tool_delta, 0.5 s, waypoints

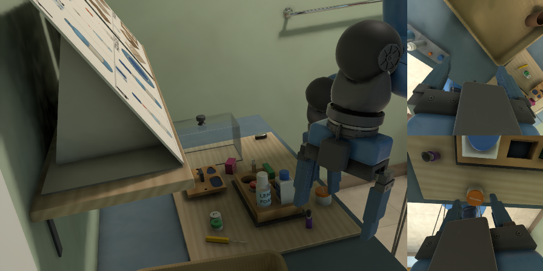R 223 546 865, 0 100 1, -45 -1 90, 58. L 140 358 487, -20 98 -6, -69 -9 72, 94. Base. Camera 1412, -5 41 91, 99 12 0

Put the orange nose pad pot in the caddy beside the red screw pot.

R501500527501500500500 L500500500
